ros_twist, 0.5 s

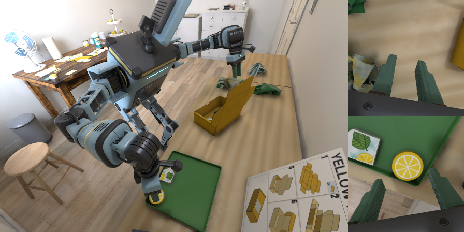R 601 -444 71, -1 -2 -100, 80 -59 0, 63. L 535 300 151, 27 -4 -96, -15 -99 0, 28. Base. Camera 836 -554 594, -53 54 -66, 75 66 -7

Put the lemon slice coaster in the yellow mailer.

right_twist: {linear: {x: 0.009, y: 0.015, z: -0.093}, angular: {x: 0.00, y: 0.00, z: 0.00}}
right_gripper: {position: 0.068}
left_twist: {linear: {x: 0.000, y: 0.000, z: 0.000}, angular: {x: 0.00, y: 0.00, z: 0.00}}
left_gripper: {position: 0.028}
cmd_vel: {linear: {x: 0.000, y: 0.000}, angular: {z: 0.000}}
